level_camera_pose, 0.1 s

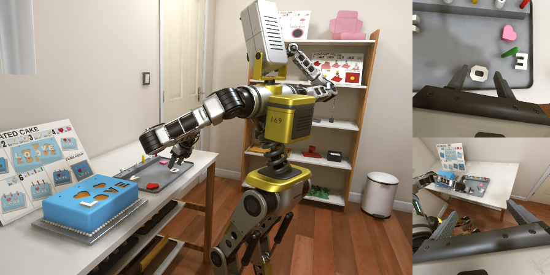R 285 41 1496, -77 62 -15, -15 5 99, 110. L -135 480 1276, -39 88 26, 55 0 84, 59. Base. Camera 527, 1 26 97, 100 -4 0
R571510624423562485485505599110 L466620569461588526555500584059 B500500500

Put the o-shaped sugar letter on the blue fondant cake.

L466622569
